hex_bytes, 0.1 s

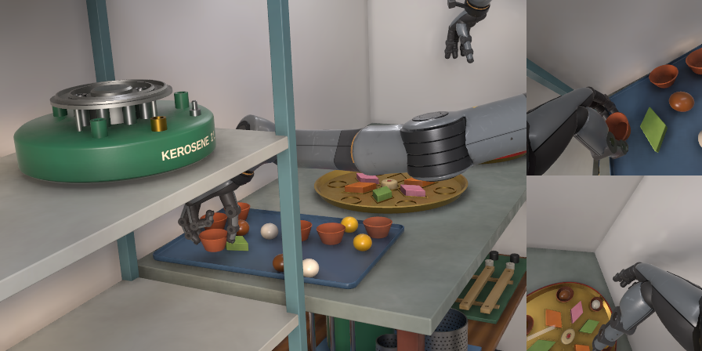R 517 320 2094, 0 100 -2, -19 2 98, 96, tips 17 -13 122, 29 106 123, 6 107 125, -18 107 121. L -128 517 1366, 0 100 0, 97 0 -26, 48, tips 17 -14 124, 27 -79 124, 6 -78 125, -13 -40 64. Base. Camera 568, -2 29 96, 100 7 0

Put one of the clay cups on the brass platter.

8008008008008008000008008008008008008008008008008008008008D887979F801804838A738008008008018158028008008008008007EF800800800
